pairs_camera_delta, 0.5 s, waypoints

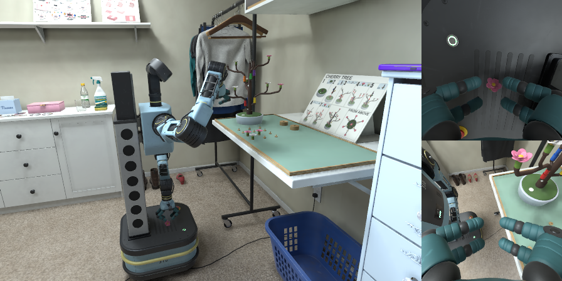R 26 -187 1288, 0 48 88, 100 -4 2, 21, tips 19 -18 109, 19 19 109, -19 18 109, -19 -19 109. L -247 468 1548, 3 97 22, -93 11 -35, 28, tips 19 22 109, 19 -22 109, -19 -22 109, -19 22 109. Base. Camera 1168, -3 -96 -29

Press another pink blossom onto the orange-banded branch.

R: position x=+0 y=+0 z=+0 rotation rx=-0.2 ry=-0.1 rz=-0.1 grip=+1 thumb thumb_x=+0 thumb_y=+0 thumb_z=+0 index index_x=+0 index_y=+0 index_z=+0 middle middle_x=+0 middle_y=+0 middle_z=+0 ring ring_x=+0 ring_y=+0 ring_z=+0 | L: position x=-5 y=+3 z=-3 rotation rx=+0.8 ry=+20.9 rz=+5.1 grip=+1 thumb thumb_x=+0 thumb_y=+0 thumb_z=+0 index index_x=+0 index_y=+0 index_z=+0 middle middle_x=+0 middle_y=+0 middle_z=+0 ring ring_x=+0 ring_y=+0 ring_z=+0 | base forward=+0 left=+0 turn_left=+0.0
